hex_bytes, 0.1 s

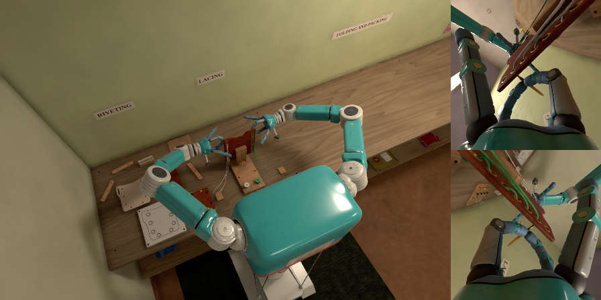R 74 1145 844, -91 14 -39, -13 -99 -5, 0, tips 0 -6 112, 90 0 113, 0 6 112, -91 0 113. L -67 1145 783, 91 14 40, -13 99 -6, 0, tips 0 6 111, 91 0 113, 0 -7 112, -90 0 114. Base. Camera 1379, -4 84 54, 100 5 0

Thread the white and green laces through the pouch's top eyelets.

800800800800800800FFF800800800800800800800800800800800800800800800800800800FFF800800800800800800800800800800800800800800800
